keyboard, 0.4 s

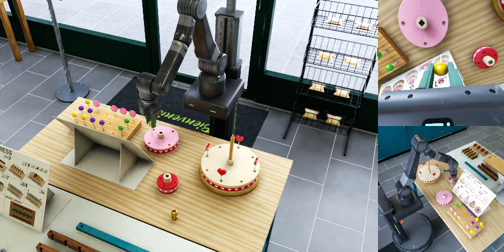R -182 1130 1331, 0 100 0, 67 0 -74, 27. Base. Camera 1346, -1 65 76, 100 1 0

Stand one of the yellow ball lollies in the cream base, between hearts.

> d80 f8 s48 q7 x26
